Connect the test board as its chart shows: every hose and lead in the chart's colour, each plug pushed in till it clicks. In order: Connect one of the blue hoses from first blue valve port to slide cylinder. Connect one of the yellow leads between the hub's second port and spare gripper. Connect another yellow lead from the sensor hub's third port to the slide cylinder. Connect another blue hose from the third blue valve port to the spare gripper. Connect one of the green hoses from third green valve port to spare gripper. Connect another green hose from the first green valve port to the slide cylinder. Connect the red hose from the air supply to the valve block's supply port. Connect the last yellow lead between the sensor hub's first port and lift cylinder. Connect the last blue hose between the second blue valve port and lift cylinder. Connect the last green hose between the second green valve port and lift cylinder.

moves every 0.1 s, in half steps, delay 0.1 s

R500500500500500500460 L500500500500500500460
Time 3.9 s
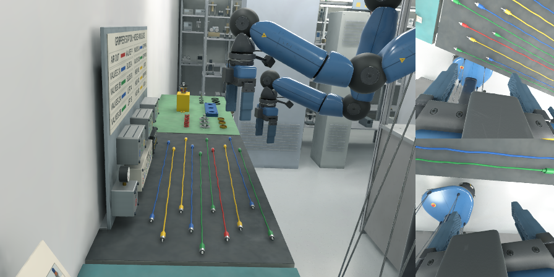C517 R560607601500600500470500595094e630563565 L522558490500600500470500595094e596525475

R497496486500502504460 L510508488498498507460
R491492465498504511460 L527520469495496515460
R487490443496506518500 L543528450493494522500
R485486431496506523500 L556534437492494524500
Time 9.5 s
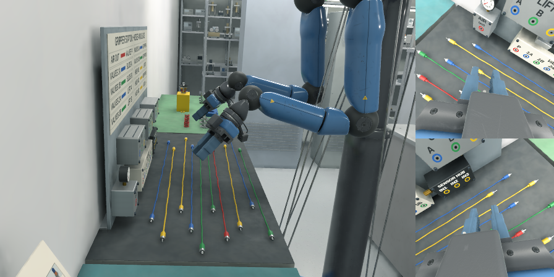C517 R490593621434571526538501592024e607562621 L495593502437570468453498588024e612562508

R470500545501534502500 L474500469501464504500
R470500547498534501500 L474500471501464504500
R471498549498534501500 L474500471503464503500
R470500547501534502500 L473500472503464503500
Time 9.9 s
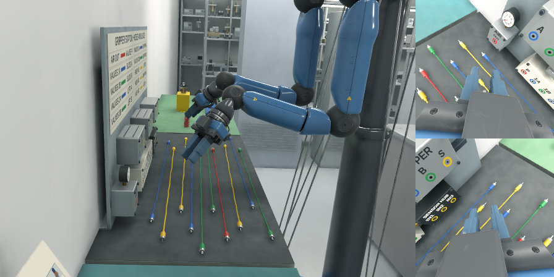C517 R482593633444571543563503577024e593563619 L488593495448570451428495569024e597563511

R470500547501534502500 L473502472501464502500
R470500547498534501500 L473502472501464502500
R470502547498536501500 L473500474503464503500
R470504545500534500500 L473500474503464503500
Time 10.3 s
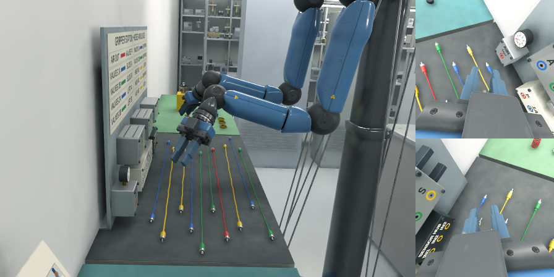C517 R476594643455570555580504560024e583563618 L482594489460569440413493549024e586562512

R467506542501532502500 L471506472503464503500
R453522541499532503500 L456522474503466501500
R441538537498530501500 L442538477501468502500
R448538526500520500500 L444538482501476502500
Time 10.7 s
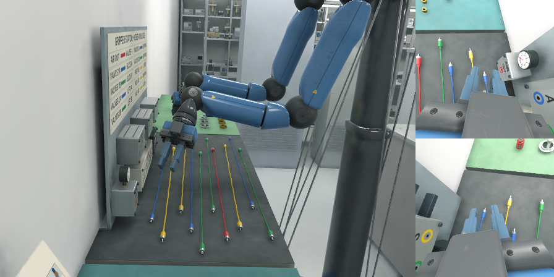C517 R467597652470570564592505538024e567559617 L474597483476570433403490524024e570559514

R461528515500512500500 L457530488503484501500
R481514507498506501500 L479516495
hold
hold
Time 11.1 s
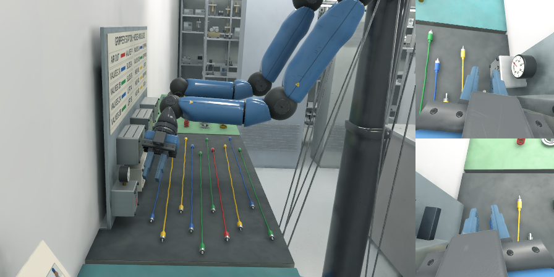C517 R459603655476571567595505530024e554555618 L466603481483570431401490513024e555553514

hold
L500500500
hold
R496504500
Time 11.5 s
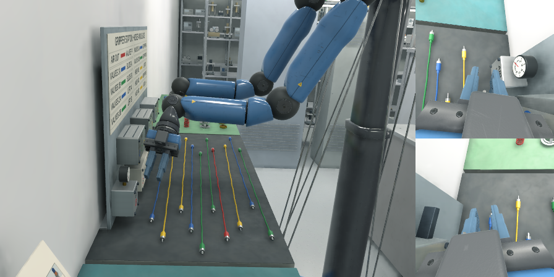C517 R460602655475571566595505530024e554555618 L467603481483570431402489514024e556553514

R496502500
R498500501
hold
hold
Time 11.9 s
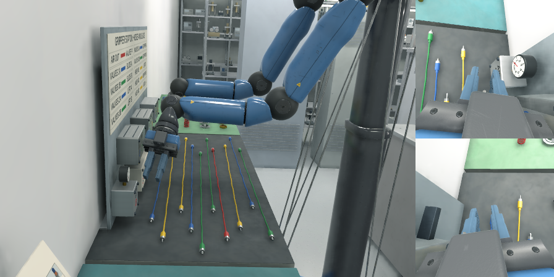C517 R459603655475571566595505530024e553554618 L466603481483570431402490514024e556553514

R500498500
R500504500 L500504500
R500516500e500516500 L500516500e500516500
R500532500e500534500 L500532500e500534500
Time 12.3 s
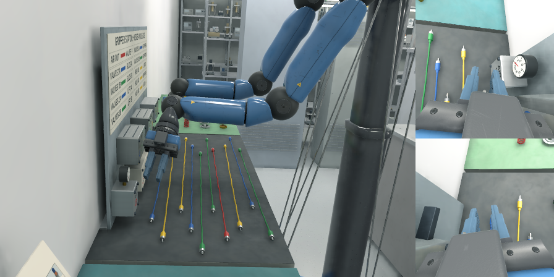C517 R459604655475571566595505530024e553554618 L466603481483570431402489514024e556553514

R500544500e500542500 L500544500e500542500
R500548500e497540499 L500548500e498540501
R500546500e500540500 L500546500e500540500
R500540500e500540500 L500538500e500540500
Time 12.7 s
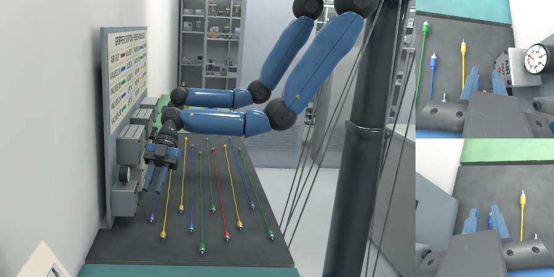C517 R459614655475571566595505530024e553562618 L466614481483570431402490514024e556561514

R500526500e502540499 L500526500e502540499
R502510499e502526499 L502512499e502526499
hold
hold
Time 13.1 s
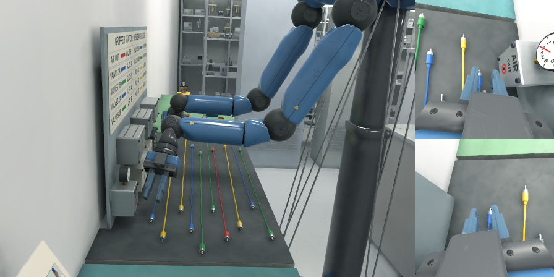C517 R459619655475571566595505530024e553570618 L466618481483570431402490514024e556569514

hold
hold
R500526500500504500500 L499526503
R500550500500506500500 L499550503
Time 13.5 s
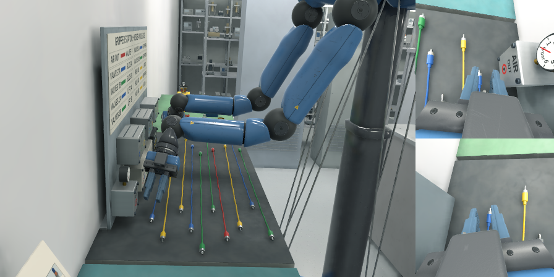C517 R459619655475571566595505530024e553570618 L466619481483570431402489514024e556569514

R501558502 L499558503
R500552500 L499554503
R500532500 L501532502
R502510499
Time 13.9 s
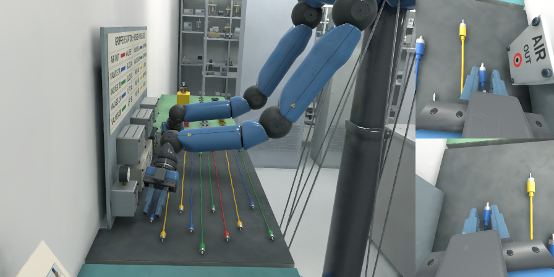C517 R459631655477571567596505528024e550569618 L466631481483570431401490514024e553567515

L502502499
L500502500500500500500
R500502500500502500500
hold
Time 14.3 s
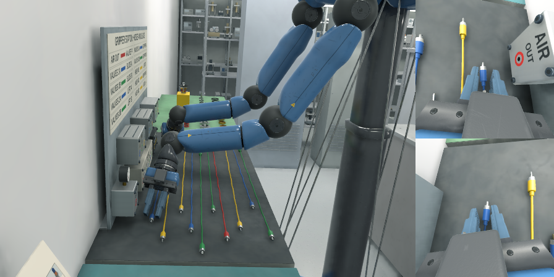C517 R459631655477570567596505528024e550568617 L466631481483570431402489514024e553567515

hold
R500502500500500500476 L500502500500500500476
hold
hold
R500502500
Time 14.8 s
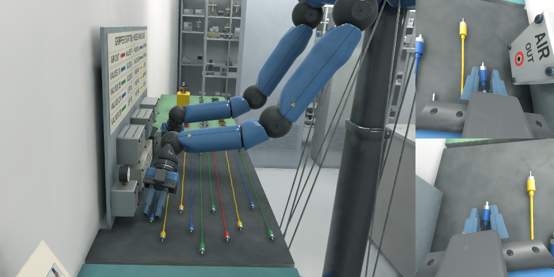C517 R459631655477570568596505527015e549568617 L466631481483570431402489514016e552567515

hold
hold
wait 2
R502470493500494500500 L501472504500504500500
R505438485500490500500 L504442511500510500500
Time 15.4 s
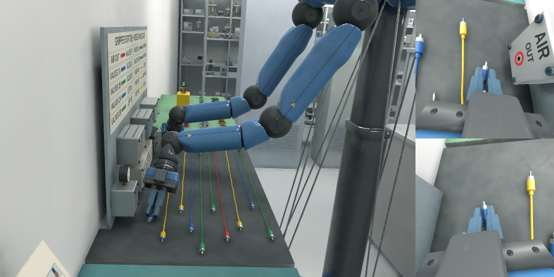C517 R459631655477570567596505527011e549568617 L466631481483570431402489514011e553567515

R517420472500484500500 L516420520499518498500
R532414458502478499500 L531414527497526499500
R539418445502472499500 L541420530497532499500
R540428434502470499500 L539434530495534498500
